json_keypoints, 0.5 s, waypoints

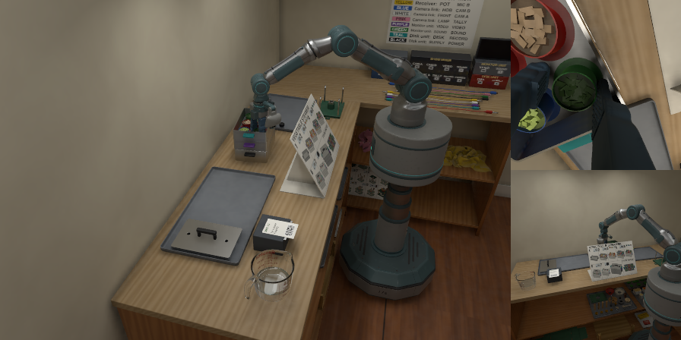R 654 284 135, -1 0 -100, -76 65 0, 57. Base. Camera 161 1872 1116, 26 -78 -58, -96 -29 -3
{"arm": {"points": [654.3, 284.5, 254.8, 682.9, 259.2, 134.7, 624.5, 308.8, 134.9]}, "base": [0.0, 0.0, 0.000]}

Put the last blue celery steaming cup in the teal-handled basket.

{"arm": {"points": [653.0, 286.1, 277.9, 680.8, 261.6, 157.9, 624.3, 309.6, 158.0]}, "base": [0.0, -0.4, 0.000]}
